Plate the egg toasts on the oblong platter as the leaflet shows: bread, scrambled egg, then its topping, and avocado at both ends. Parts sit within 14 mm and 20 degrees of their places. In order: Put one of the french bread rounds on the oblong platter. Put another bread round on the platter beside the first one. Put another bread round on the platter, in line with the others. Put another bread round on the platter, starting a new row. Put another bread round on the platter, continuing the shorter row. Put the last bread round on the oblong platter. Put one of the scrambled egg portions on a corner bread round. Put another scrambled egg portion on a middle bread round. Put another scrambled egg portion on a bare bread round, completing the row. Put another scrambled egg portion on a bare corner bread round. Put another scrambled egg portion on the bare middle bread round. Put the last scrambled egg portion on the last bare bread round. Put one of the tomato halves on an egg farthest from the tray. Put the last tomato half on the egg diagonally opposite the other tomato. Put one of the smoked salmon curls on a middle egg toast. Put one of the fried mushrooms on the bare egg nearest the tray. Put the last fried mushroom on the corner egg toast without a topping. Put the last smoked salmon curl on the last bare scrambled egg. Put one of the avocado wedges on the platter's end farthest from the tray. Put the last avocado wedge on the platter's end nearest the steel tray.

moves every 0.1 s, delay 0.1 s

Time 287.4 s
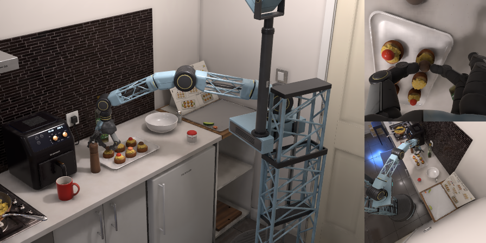C525 R395827862500600500412500548024t500474658i530608669m500521660r470608670e504718854

R501503500
R500503500
R500502500
hold
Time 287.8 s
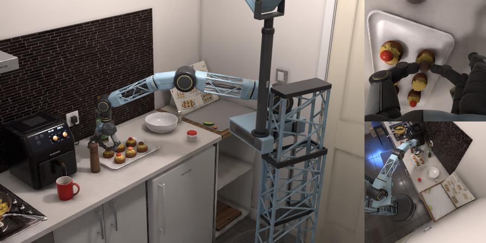C525 R395828862500600500412500548024t500474658i530608669m500521660r470608670e503719854

hold
hold
hold
R501501500
hold
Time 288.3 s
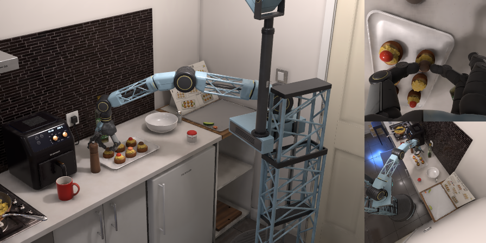C525 R395828862500600500412500548024t500474658i530608669m500521660r470608670e503719854

R500500500
R500499500
hold
hold
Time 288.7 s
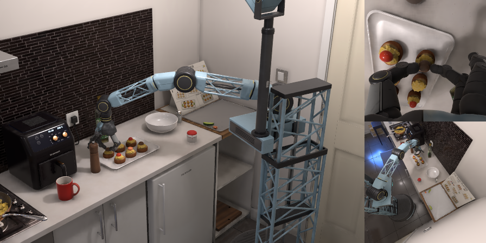C525 R395828862500600500412500548024t500474658i530608669m500521660r470608670e503719854

hold
hold
R501500501r500500499
Rt500501500m500498500
Rt500499500m500501500r500501500
